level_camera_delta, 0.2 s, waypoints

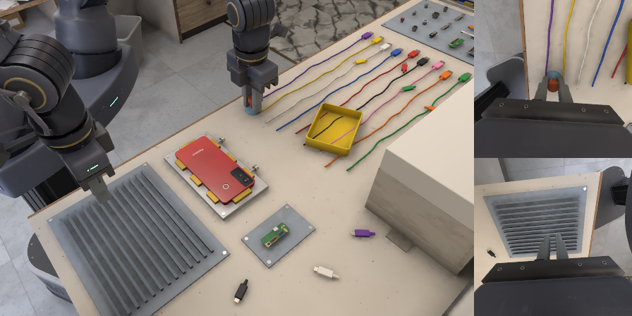R -238 470 358, 0 100 0, -64 0 77, 11. L 10 554 654, 0 100 0, 63 0 -77, 19. Camera 1372, -3 75 67, 100 5 0

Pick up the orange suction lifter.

L500501500500500500481
